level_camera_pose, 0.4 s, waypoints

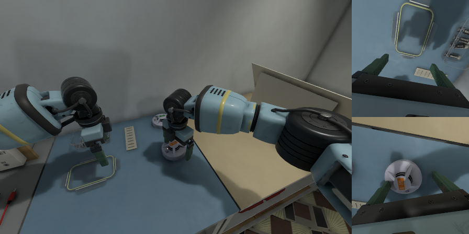R 4 435 369, -2 100 1, 69 2 -72, 110. L -244 378 318, 0 100 0, -38 0 93, 110. Base. Camera 472, 0 61 79, 100 0 0
R501609342498600501569502428110 L439594330500600500462500593110 B500500500

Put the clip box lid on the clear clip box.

R504600341501600499574499433110 L438606328500600499462501592110
